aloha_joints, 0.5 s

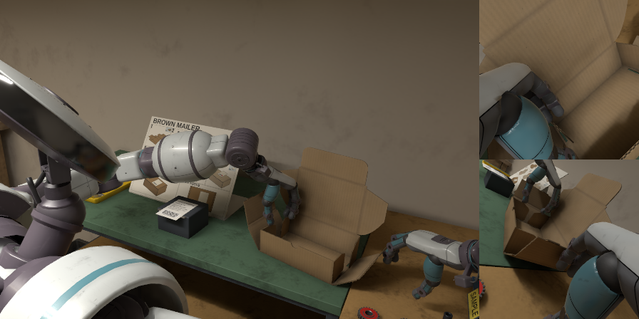R joints -40 104 71 91 147 -51 -70, 755 -416 916, 19 33 -92, 45 81 38, 75, tips 21 10 153, 30 106 155, 6 106 154. L joints 117 29 -71 103 58 -79 52, 794 -57 933, -1 -7 -100, -94 35 -2, 52, tips 22 -22 153, 30 -94 154, 6 -94 154. Torso joints 281. Base. Camera -108 -528 1470, 77 53 -34, 58 -82 3
[2.039, 0.501, -1.234, 1.794, 1.010, -1.381, 0.903, 0.44, 0.022, -0.022, 0.153, 0.030, -0.094, 0.154, 0.006, -0.094, 0.154, -0.691, 1.819, 1.240, 1.584, 2.571, -0.885, -1.216, 0.63, 0.021, 0.010, 0.153, 0.030, 0.106, 0.155, 0.006, 0.106, 0.154, 0.281, 0.000, 0.000, 0.000]

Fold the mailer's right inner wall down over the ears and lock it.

[2.031, 0.500, -1.237, 1.784, 1.013, -1.375, 0.899, 0.48, 0.022, -0.021, 0.153, 0.030, -0.094, 0.154, 0.005, -0.102, 0.157, -0.638, 1.915, 1.255, 1.680, 2.490, -0.796, -1.024, 0.55, 0.021, 0.015, 0.153, 0.030, 0.101, 0.155, 0.006, 0.101, 0.154, 0.280, 0.000, 0.000, 0.000]
